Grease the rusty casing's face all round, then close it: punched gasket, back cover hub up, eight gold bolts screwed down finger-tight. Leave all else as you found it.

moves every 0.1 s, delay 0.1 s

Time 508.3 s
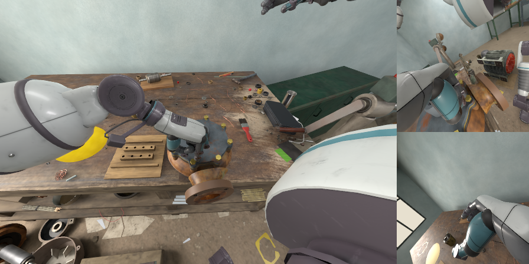C548 R572512419412538471469502595084t521506653i530610655m506610655e621453306 L497589307516599495401516496000t530445600i524432656m508445593e368545252 E462548

L499500482i502509497e494499491
L489500490i501511497e491501486
L480500497i500505499e491504483
L485499506e495503491
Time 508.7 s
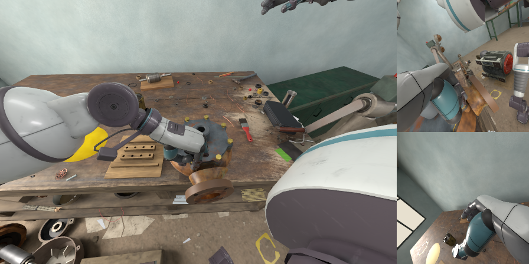C548 R572512419412538471469502595084t521506653i530610655m506610655e621453306 L493589302516599496401516496000t530445600i526442653m508445593e365545247 E462548

L497500512i500499500e502502504
L503501518e508501513
L502500521i500499500e508500513
L500500521i499498501e506501510
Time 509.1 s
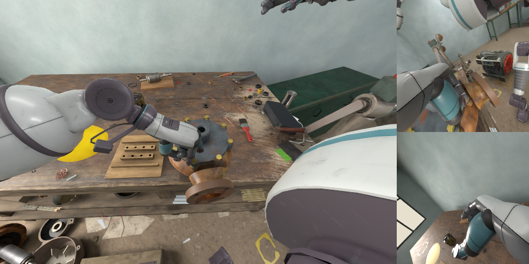C548 R572512419412538471469502595084t521506653i530610655m506610655e621453306 L492589308517598495401516496000t530447600i527444652m508445593e367546249 E462548

L501500517e505500509
L511501510i499497501e508499513
L521500504e511497517
L518500500e509497513
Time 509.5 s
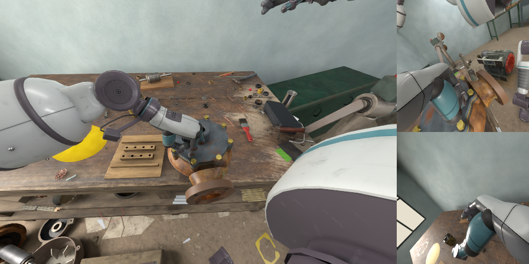C548 R572511419412538471469502595084t521506653i530610655m506610655e621453306 L496589313517598495401516496000t530446600i526440654m508445593e370545254 E462548

L508500500
hold
hold
hold
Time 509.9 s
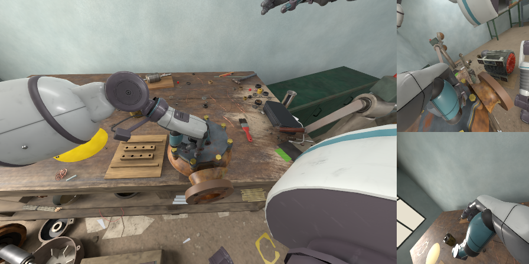C548 R572512419412538471469502595084t521506653i530610655m506610655e621453306 L498589313516599495401516496000t530446600i526440654m508445593e371545256 E462548

hold
L498500494
L495500488
L496500482
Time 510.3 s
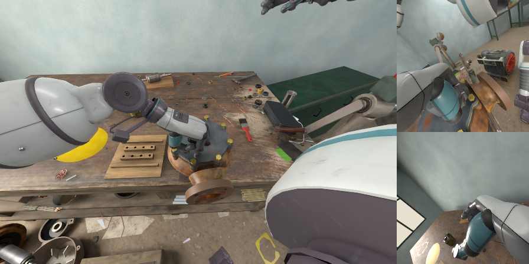C548 R572512419412538471469502595084t521506653i530610655m506610655e621453306 L497589311516599495401516496000t530446600i526439654m508445593e369545254 E462548

L499500479
L501500477e494497491
L499500481i502509497e494496491
L489500489i501507498e492499487
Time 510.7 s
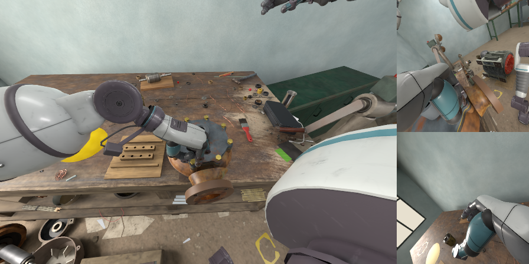C548 R572512419412538471469502595084t521506653i530610655m506610655e621454306 L497589303516599496401516496000t530445600i526439654m508445593e367544250 E462548

L480500497i501504499e490503483
L484500506i499500500e495503491
L496500512e503501504
L503500518i500499500e508500513
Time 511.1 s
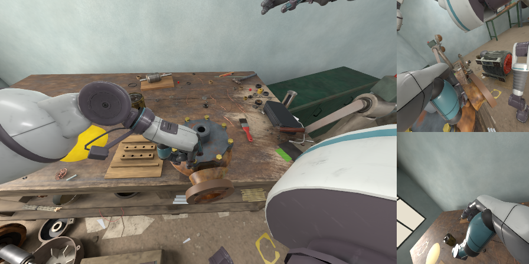C548 R572511419412538471469502595084t521506653i530610655m506610655e621453306 L492589304517598495401517496000t530445600i526441653m508445593e366545247 E462548

L503500521e508502513
L500501521i500499501e506500511
L500501517i499497502
L510501510
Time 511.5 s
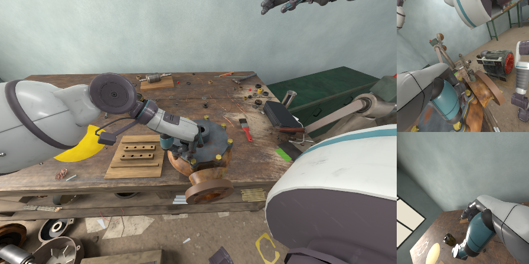C548 R572512419412538471469502595084t521506653i530610655m506610655e621453306 L492589312517598495401516496000t530445600i526442653m508445593e368545251 E462548

L520499503i500499500
L516500494i500499500
L504500488
L497500482
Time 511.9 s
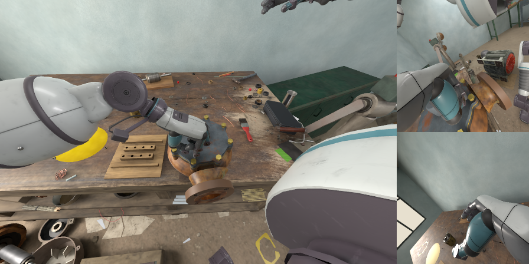C548 R572512419412538471469502595084t521506653i530610655m506610655e621453306 L497588311516599495401516496000t530446600i526441654m508445593e369545254 E462548

L497500478i500499500e493498488
L500501476i500502500e494497490
L498500480i501505499e494497490
L488500489i501506498e493501487
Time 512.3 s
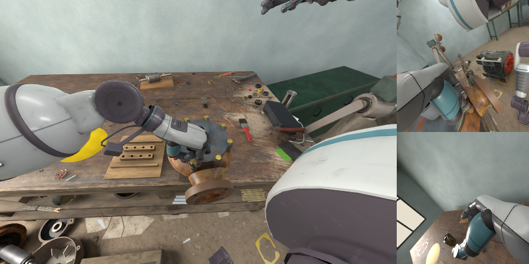C548 R572512419412538471469502595084t521506653i530610655m506610655e621454306 L497589303516599495401516496000t530445600i525438654m508445593e367544251 E462548

L479500498e489503482
L485501506i500502499e495504491
L497500512i500499500e502502504
L504500518e508501513
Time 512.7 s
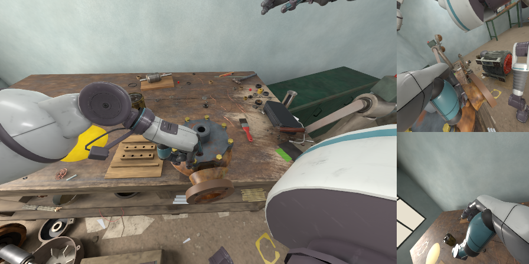C548 R572511419412538471469502595084t521506653i530610655m506610655e621453306 L492589304517598495402517496000t530446600i526441653m508445593e366545247 E462548

L502500521e508501513
L500500521i499498501e506501510
L501501517e505501509
L511501510i499497501e508499513
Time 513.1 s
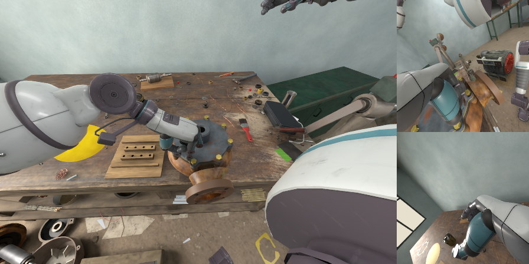C548 R572512419412538471469502595084t521506653i530610655m506610655e621453306 L492589312517598495401517496000t530446600i526441653m508445593e368546251 E462548

L520500503e510497516
L516499495e505496508
L503500488e498499496
L497500482e492499488
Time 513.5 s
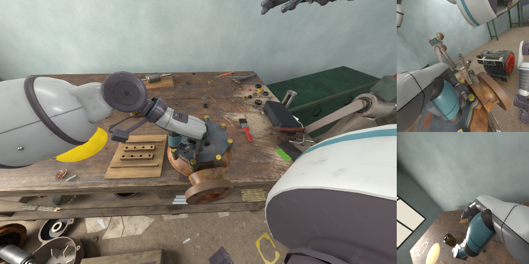C548 R572512419412538471469502595084t521506653i530610655m506610655e621453306 L497589311516599495401516496000t530446600i526439654m508445593e369545254 E462548

L498501478e492499488
L501501478e494498491
L499500482i501506498e494499491
L489499490i501507498e492501487
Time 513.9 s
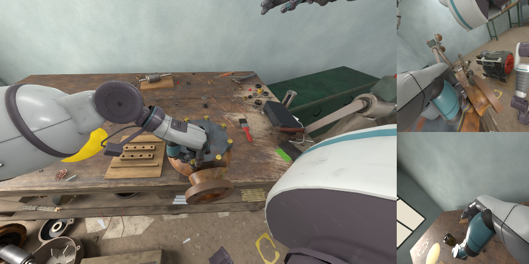C548 R572512419412538471469502595084t521506653i530610655m506610655e621453306 L497589303516599495401516496000t530445600i525438654m508445593e367544251 E462548

L479500497i501504499e490503482
L484500506i500502500e494503490
L497500512e502502504
L504501517i500499500e508502513
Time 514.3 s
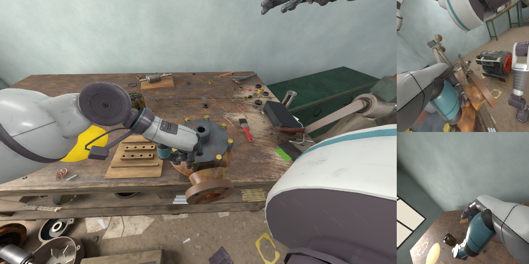C548 R572511419412539471469502595084t521506653i530610655m506610655e621453306 L492589304517598495402517496000t530446600i526441654m508445593e366545247 E462548

L502500521i500499500e508500513
L500500522i499497501e506501510
L501501517i499497501e505500509
L511501510i499497501
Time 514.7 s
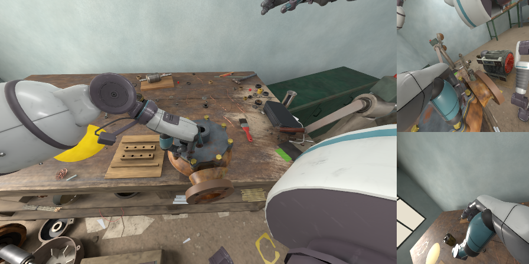C548 R572512419412538471469502595084t521506653i530610655m506610655e621453306 L492589312517598495401517496000t530446600i526441653m508445593e368546251 E462548

L520500503i500499500
L516500495
L504500488
L497500482
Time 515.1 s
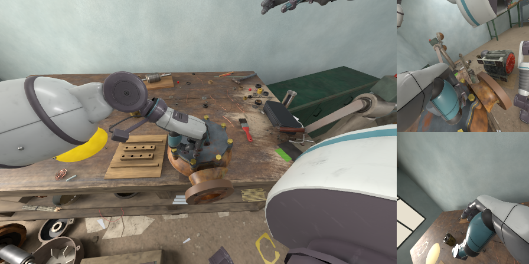C548 R572512419412538471469502595084t521506653i530610655m506610655e621453306 L497589311516599495401516496000t530446600i526440654m508445593e370545254 E462548

L497500478i500499500e493498488
L500501476i500502500e494497490
L499500480i501506499e493498490
L488499489i501507498e491501486
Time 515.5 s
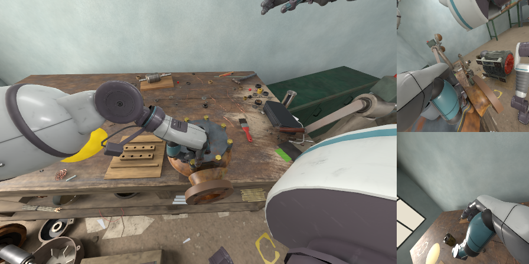C548 R572512419412538471469502595084t521506653i530610655m506610655e621454306 L497589303516599495401516496000t530445600i525438654m508445593e367544251 E462548

L479500497i501504499e489503482
L484501506i500501500e494503490
L497500512e503503504
L503500518e508500513
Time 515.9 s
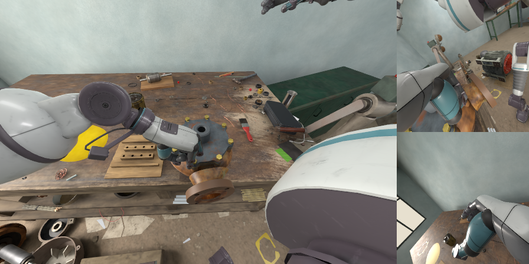C548 R572511419412538471469502595084t521506653i530610655m506610655e621453306 L492589304517598495402517496000t530446600i526440654m508445593e366545247 E462548

L502500521e508500513
L499501521i500498501e506501510
L500501517e506501509
L510501510i499497501e508499513
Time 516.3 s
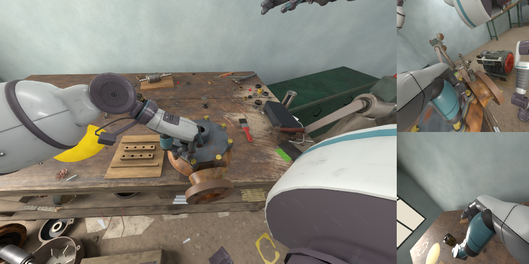C548 R572512419412538471469502595084t521506653i530610655m506610655e621453306 L492589312517598495401517496000t530446600i526441653m508445593e368546251 E462548

L521500504e511497517
L519500500e508497513
hold
hold
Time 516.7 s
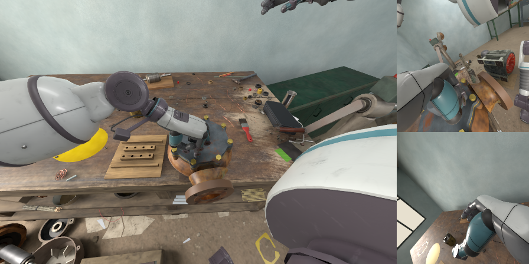C548 R572512419412538471469502595084t521506653i530610655m506610655e621453306 L498589313516599495401516496000t530446600i526440654m508445593e371545256 E462548

hold
hold
hold
L498500495
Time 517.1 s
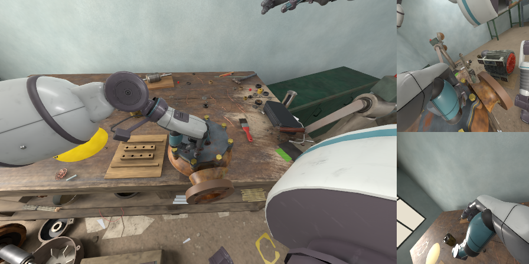C548 R572511419412538471469502595084t521506653i530610655m506610655e621453306 L498589313517599495401516496000t530446600i526440654m508445593e371545256 E462548

L496500488
L496500482
L499500478
L501501476e493497490
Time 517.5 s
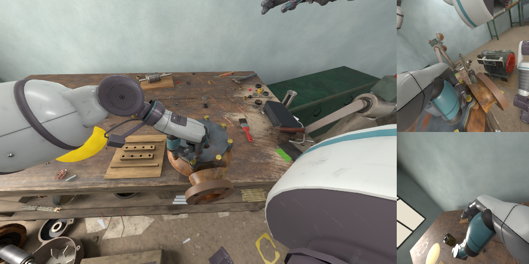C548 R572512419412538471469502595084t521506653i530610655m506610655e621453305 L497589307517599496401516496000t530446600i525433656m508445593e368545252 E462548

L499501480i501507498e494497491
L488499489i501507498e493499487
L479500497e491503483
L485500506i500501500e495503491
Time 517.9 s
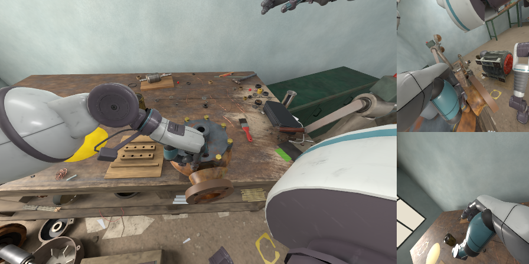C548 R572512419412538471469502595084t521506653i530610655m506610655e621453306 L493589302516599496401516496000t530446600i526441654m508445593e365545247 E462548

L497501512e503502505
L504500518e507500513
L502500521e508500513
L500500521i499497501e506501510
